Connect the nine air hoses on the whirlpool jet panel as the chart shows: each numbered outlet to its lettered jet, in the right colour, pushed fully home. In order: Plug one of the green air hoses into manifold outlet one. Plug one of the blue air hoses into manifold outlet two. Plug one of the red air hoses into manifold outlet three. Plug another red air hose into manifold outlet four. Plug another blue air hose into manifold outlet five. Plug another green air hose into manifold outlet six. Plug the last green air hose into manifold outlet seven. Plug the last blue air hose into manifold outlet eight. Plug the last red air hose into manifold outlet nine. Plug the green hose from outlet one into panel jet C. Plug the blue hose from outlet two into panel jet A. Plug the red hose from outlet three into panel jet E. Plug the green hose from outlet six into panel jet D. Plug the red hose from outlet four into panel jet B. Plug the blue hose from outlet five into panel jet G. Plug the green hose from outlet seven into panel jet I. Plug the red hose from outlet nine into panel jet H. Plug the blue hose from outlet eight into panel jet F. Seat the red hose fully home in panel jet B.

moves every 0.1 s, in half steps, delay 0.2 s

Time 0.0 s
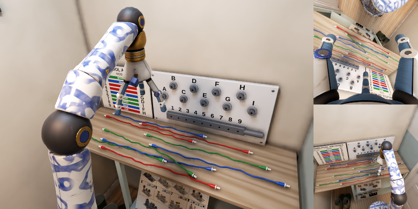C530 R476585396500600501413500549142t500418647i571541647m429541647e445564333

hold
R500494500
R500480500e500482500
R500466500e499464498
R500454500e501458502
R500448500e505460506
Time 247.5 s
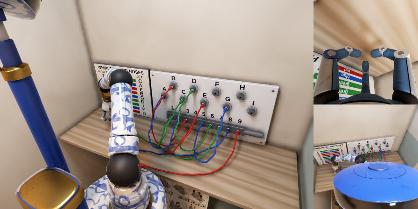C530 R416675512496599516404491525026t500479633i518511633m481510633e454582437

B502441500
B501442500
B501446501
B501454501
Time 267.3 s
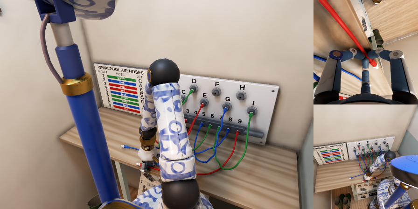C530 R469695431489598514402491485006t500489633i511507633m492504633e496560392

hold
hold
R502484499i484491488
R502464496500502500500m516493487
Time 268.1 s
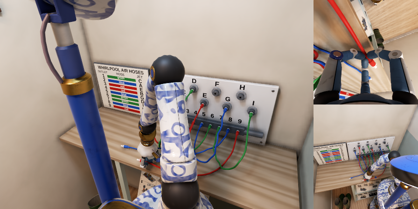C530 R470685429490598514401491490005t500490632i511506633m491503633e499556385

R553416467496536501500t500508494i486493490m513495490
R565422470496536501500t500509494i485492489m514494489
R577430477496534501500t500510493i484491488m516493488
R584438483496534501500m516493487
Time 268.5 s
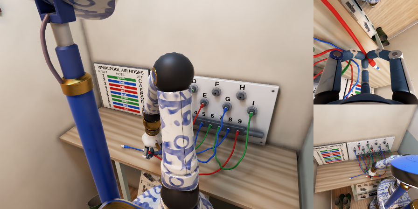C530 R480665422493599514402491515005t500490632i511506633m491503633e502547361

R590442492497536500500
R592446500497536500500i483491487
R595450505497536500500
R597456511497534500500
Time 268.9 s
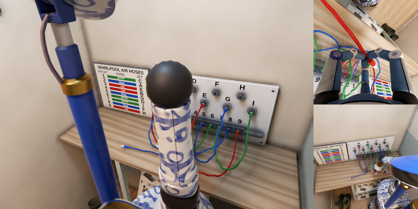C530 R499652419495599514409490540005t500490632i511506633m491503633e499546343

R599458517499534498500
R601460523499536498500
R600462526499536498500
R598464530500536500500
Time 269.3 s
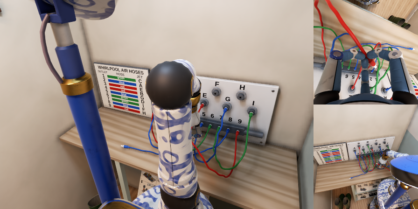C530 R521642422498599514423490563005t500490632i511505633m491502633e499546342

R596468534502536499500
R599470537500534497500
R598472540502534499500
R596474544502534499500
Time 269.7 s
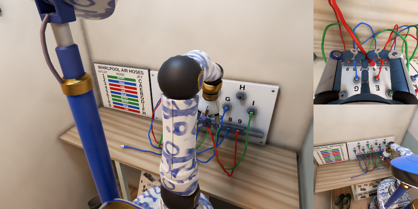C530 R542634429502599514443489581005t500490632i511505633m491502633e505546350

R594476548502534499500
R589480552502536499500
R583488553503536498500
R569496551504532499500
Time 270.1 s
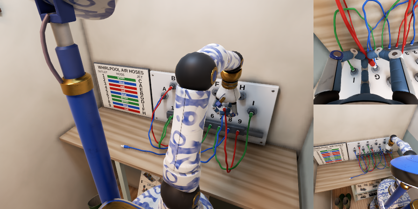C530 R564628439505599513466489593005t500490632i511505633m491502633e515549362

R547502540504524499500
R527506527502514499500
R511504515t500508494i485493490m514495490
Rt500505496i489495493m510497493
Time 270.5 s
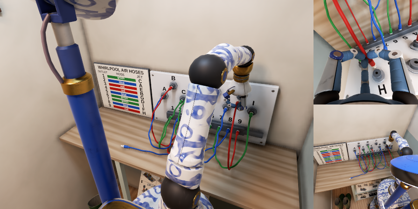C530 R577628449507599514487487598004t500490632i511505633m491502633e525554374

R500500500502500499500t500504497i491496494m509498494
hold
hold
hold
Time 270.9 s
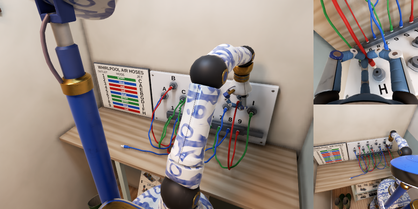C530 R578628450508599514488487598005t500490632i512505633m491502633e526555376

hold
hold
R506498508
R510496517500502500500e502510520
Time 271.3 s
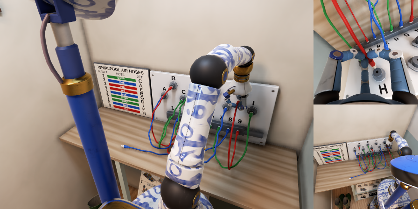C530 R578628450508599514488487598005t500490632i512505633m491502633e526555376

R512498521
R510498520502502499500
R507498510
hold
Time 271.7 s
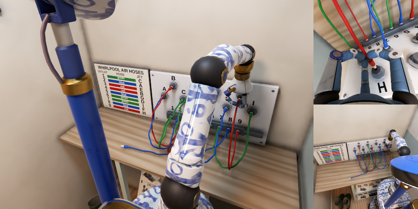C530 R580627454508599514489487598005t500490632i512505633m491502633e527557379

hold
R504500505
R507500513498500501500
R508500514
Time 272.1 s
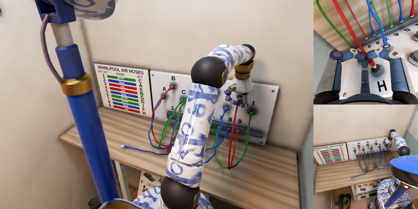C530 R581627455509599515489486598005t500490632i512505633m491502633e527557380

R507498513
Rt500505497i489496494m509498494
R502500506t500507496i487495493m510498493
Rt500508495i486495491m512497492
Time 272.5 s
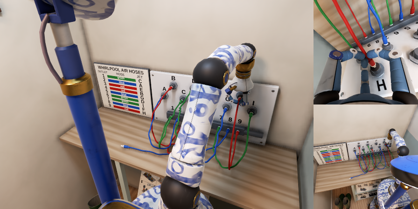C530 R582627457508599514489487599005t500489632i512505633m492501633e529559383

Rt500509494i485494490m513496491
R504500505t500511492i481492486m516495487
R508500514t500517486i474488477m523491477
R510500525t500518485i472488475m524490475
R513502528i472488475
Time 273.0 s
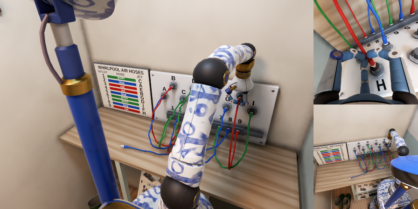C530 R582627457508599514489487599004t500490632i512504633m493500632e529560383

R514500529t500518485
R515502531
R513502528
R512502526m523494477
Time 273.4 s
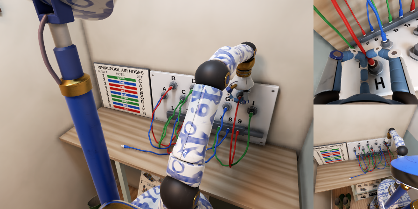C530 R584627460508599513489487599003t500490632i513502633m494497631e531563387

R509502523
R502502506
R495502494
R496502495
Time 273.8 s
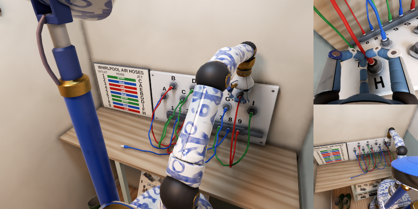C530 R584627461508599514489487599005t500488632i513500632m494496631e532564388

hold
R502500503
Rt500519485
Rm522491477
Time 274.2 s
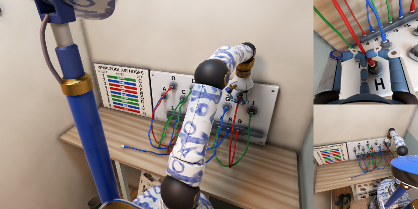C530 R583627459508599514489487599003t500490632i512502632m494498632e530561385

Rt500512490i479493484m515495485
Rt500499497i493501494m500504495
Rt500490501i504508499m488510500
Rt500488502i506509501m486511502
Rt500489502i505510501m486512504
Rt500496500i504504501m492509503
Ri501501500m499504501
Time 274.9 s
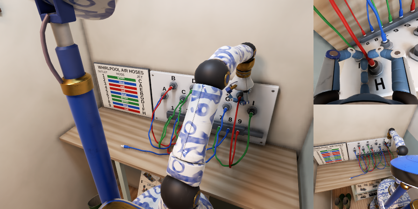C530 R583627460508599514489487599017t500482632i515507632m486504630e530561385

Rt500501500m502500500
Rt500501500
Rm502499500
Ri500499500
hold
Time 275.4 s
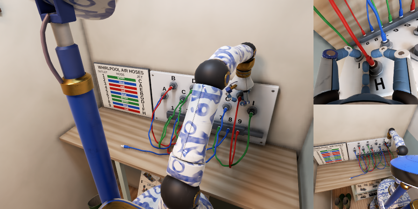C530 R583627460508599514489487599027t500479633i518511632m481511633e531561385

R499498498
R491490491
R479480481500496500500
R453474465499484498500m502500499
R428478451497474500500
R406486445497470500500
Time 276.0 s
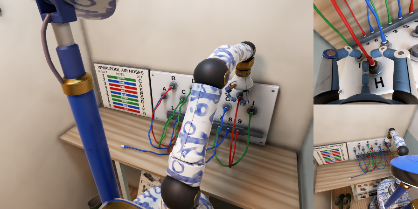C530 R581625458508599514488487598027t500479633i519510632m481511633e529559383

R390494446496466501500m499500500
R382502452496464501500
R379510459497464502500
R381514468497466502500
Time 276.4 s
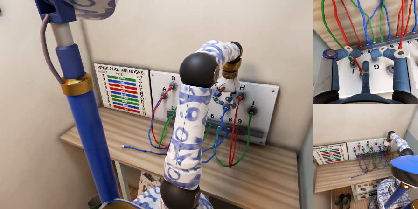C530 R565622448507599515470488595026t500479633i519510632m482511632e517550368

R376518476497464500500
R375522484497464500500
R375524491497464502500m501500500
R380528501497466502500
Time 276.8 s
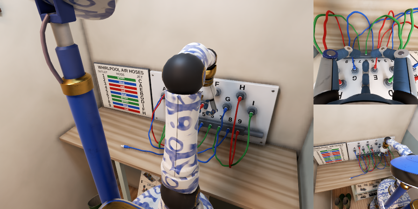C530 R534625439503599514442490581026t500479633i519510632m481511633e507546355

R377532508498466501500
R377532515501464502500
R379534521501464502500
R382538531501464502500
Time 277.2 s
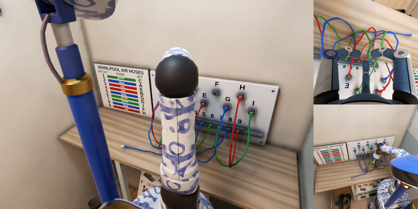C530 R507632439500599513423492563026t500479633i519510632m482511633e503546352

R382542538501464502500
R388544544501464502500
R393546550501464502500
R398552557502464503500
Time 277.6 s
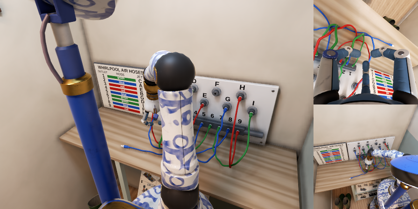C530 R483639444497599513410492543026t500479633i519510632m482511633e502548364

R403560563504464502500
R415568564504466502500
R425578564504466502500
R445584554506464501500
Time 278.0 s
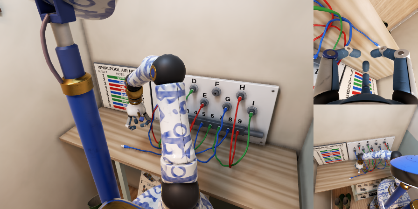C530 R458652457493599512401492514026t500479633i519510632m482511633e499556385

R465582537507466503500
R482562520507470503500
R494540509506478501500
R500522503503488500500
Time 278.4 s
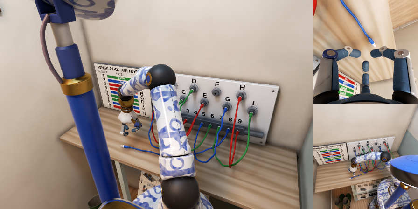C530 R445669468490599512401491487026t500479633i519510632m482511633e494569402

R501506502501496502500
hold
R500500500
hold
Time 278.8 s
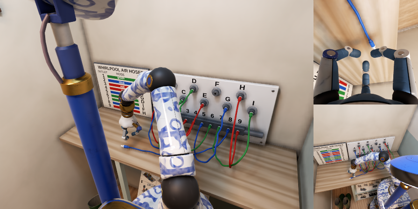C530 R444675469488599512403491476026t500479633i519510632m482511633e494572405

hold
R502512496
R501530492500502500500
R502550489500504500500
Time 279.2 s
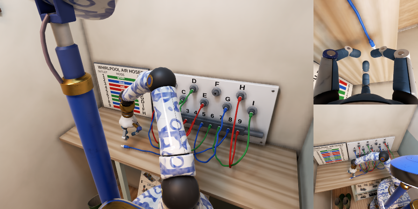C530 R444675469488598513403491476026t500479633i519510632m482511633e494572405

R499564488500504500500
R500564493500504500500
R500554497
R500540497
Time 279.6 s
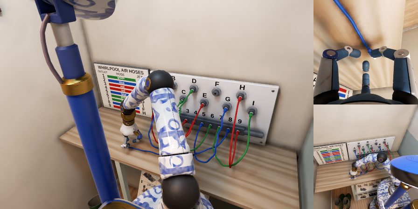C530 R444687467488599512403491479026t500479633i519510632m482511633e493575408

R500524497
R502510499
hold
Rt500502500i498499500m502498500
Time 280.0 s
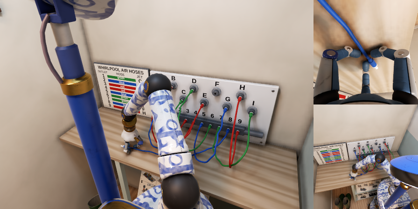C530 R444695466488598513403491480026t500479632i518510632m482511633e491579411

Rt500504501i496498501m504497500
Rm504497500
Rt500504501i496498501m505498500
Rt500504500i496497500m505498500
Rt500504500i496497500m505498500
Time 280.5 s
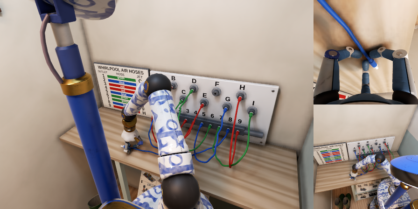C530 R444695466488598513403491480019t500483632i515509632m485508633e491579411

Rt500504500i496497500m504497500
Rt500504500i496497500m505497500
Rt500505500i495497500m505497499
Rt500505500i499500500m506497499
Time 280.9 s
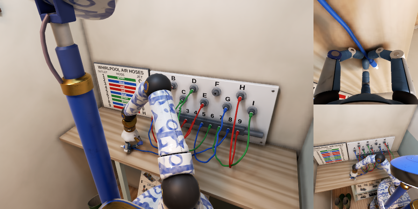C530 R444695466488598513403491480011t500487633i512507633m489506633e491579411

Rt500503498i496498497m505498496
Rt500507495i490494493m511494492
Rt500510492i485491489m515492487
Rt500511492i484490488m516491487
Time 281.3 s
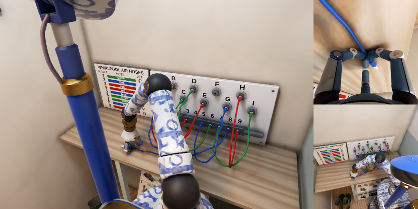C530 R444695466488598513403491480007t500489634i512508634m491505634e491579411

Rt500510493i484491489
hold
Rm515493488
hold
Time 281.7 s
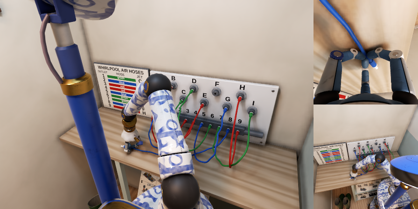C530 R444695466488598513403491480005t500491632i511506632m491503633e491579411

hold
R502486499t500510493m516492488
R502466496500502500500i484491488m516492487
R505440486500510500500
R510420476499518498500t500507495i488494492m512495491
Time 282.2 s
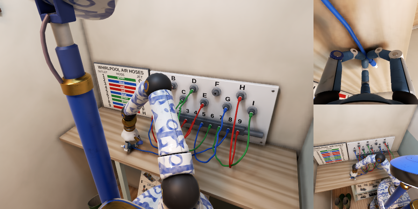C530 R444693466488598513402491480005t500490632i511506633m491503633e491579411

R519414464497524500500t500506496i489495493m511496492
R527414456496530501500t500507495i488494492m512495491
R538418450496532501500t500508494i486493490m514494489
R547422449496532501500t500509493i485492489m515493488
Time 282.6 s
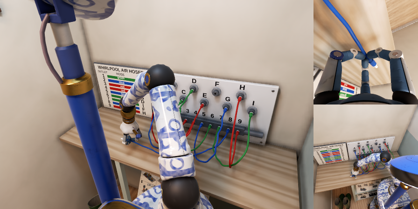C530 R447676460490599514401491495005t500490632i512506633m491503633e493568401

R557426449494532499500t500510493i484491488m516493487
R565432453496534498500
R571436458497534500500
R577440464496532501500
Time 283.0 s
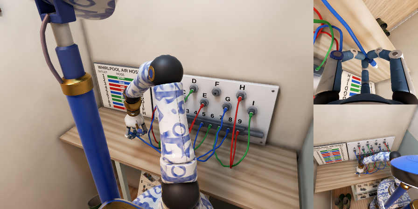C530 R459659449493599514402490520005t500490632i511506633m492503633e498555383

R582444470496532501500
R587446477497532500500
R589448483497532500500
R592450488497534500500
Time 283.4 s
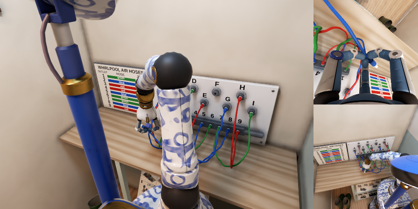C530 R474647442495599514409490541005t500490632i512506633m492503633e501548365

R595454495497534500500
R596456500497532500500
R596458507499532498500
R598462513499534498500
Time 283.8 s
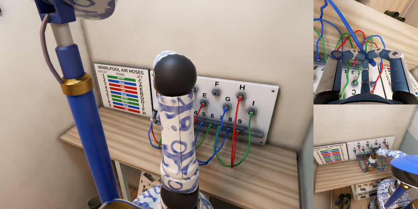C530 R497635439498599514424489564005t500490632i512505633m492503633e502546354

R597468518499532498500
R598470526502532499500
R595474532502534499500
R594480538500534500500
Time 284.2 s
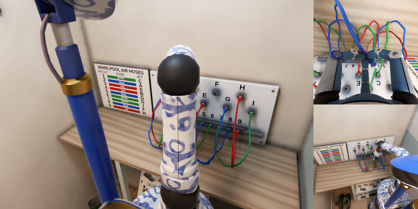C530 R518627442502599514442490581005t500490632i512505633m492503633e505546355

R591490548502532499500
R586498554503532498500
R573508556502532499500
R559518558503530500500
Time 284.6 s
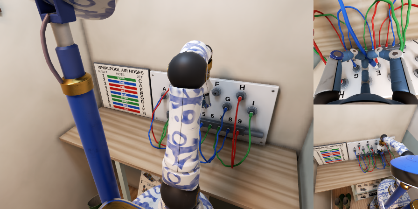C530 R537624450504599514462489592005t500490632i512505633m492503633e511549365

R538520546504526499500i483492488
R520514528503520498500
R507506513503512498500t500509494i485493490m514494489
Rt500506496i489496494m510496493
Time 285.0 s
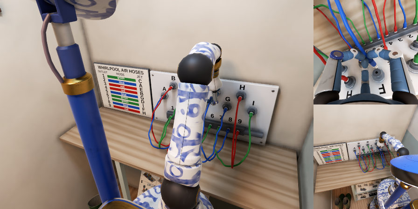C530 R550627462507599513484488598005t500490632i512505633m492503633e518554378

R500500500t500504497i491496495m509497495
hold
hold
hold
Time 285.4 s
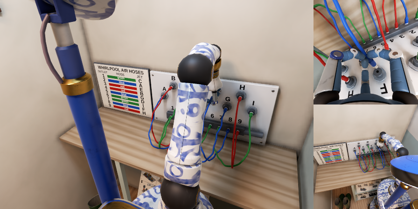C530 R551628464508599514489487599005t500490633i512505633m492503633e518555379

hold
hold
R506498508500504500500
R512498516500510500500
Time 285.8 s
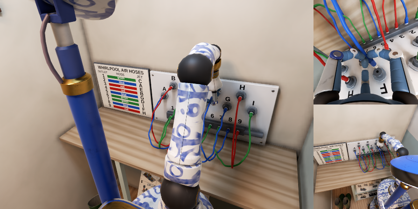C530 R551628464508599514489487598005t500490633i512505633m492503633e518555379

R514500522500510500500
R511500522502510499500
R505500511
hold
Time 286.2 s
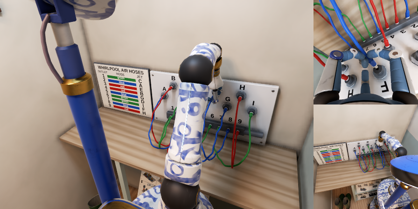C530 R553628467509599514494487599005t500490633i512505633m492503633e519556382

hold
hold
R504500505
R507500510
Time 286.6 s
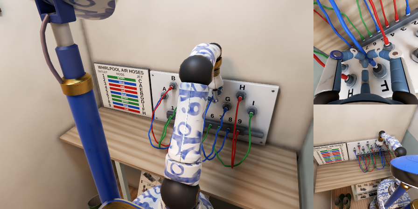C530 R554628468510599514497486599005t500490633i512505633m492503633e519557384

R508500514
R507500513
R504498509500500500500t500507495i488496493m510497493
Rt500508495i487496492m511496492
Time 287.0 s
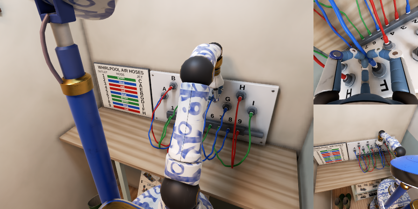C530 R555628470510599514497486599005t500489633i513504633m492502633e520558385

Rt500509494i485495491m512496491
Rt500510493i484495489m513495489
R504500505t500513491i480493486m517494486
R508502514t500518485i474489477m523490476
R512502523t500518485i473489476m524490475
R514502529t500518485i472489475m524490475
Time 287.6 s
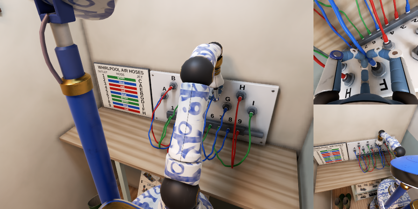C530 R555627471510599514497486599004t500490632i513503633m493501633e520559386

R515500531i472490476m523491476
R516500533
R514502529
R513502528
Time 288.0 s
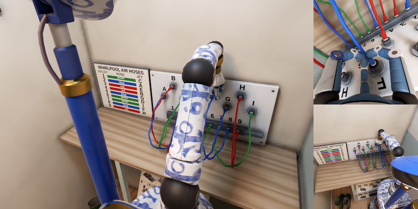C530 R557628474509599513497487599004t500490632i514501632m494498631e522562391

R511502522
R503502508m523494477
R498502494
R498500494
